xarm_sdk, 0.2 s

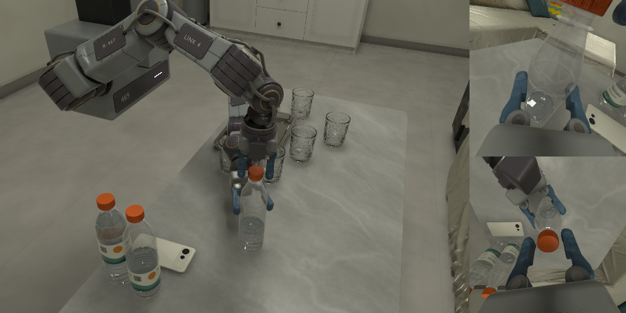R 472 -201 225, 0 0 -100, 95 30 0, 42. L 471 -197 123, 54 -82 -21, -84 -55 -1, 60. Base. Camera 649 -804 701, -28 77 -58, 93 37 3
right.set_servo_cartesian([472.5, -200.7, 224.9, -179.9, -0.1, 107.4])
right.set_gripper_position(494)
left.set_servo_cartesian([471.3, -196.7, 122.9, -177.5, -77.9, -59.2])
left.set_gripper_position(706)
base.move(0.0, 0.0, 0.0)

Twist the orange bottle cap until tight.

right.set_servo_cartesian([472.8, -200.8, 224.9, -179.9, -0.1, 108.1])
left.set_servo_cartesian([471.4, -196.9, 123.0, -177.4, -77.8, -59.3])
left.set_gripper_position(640)
base.move(-0.1, 0.0, 0.0)
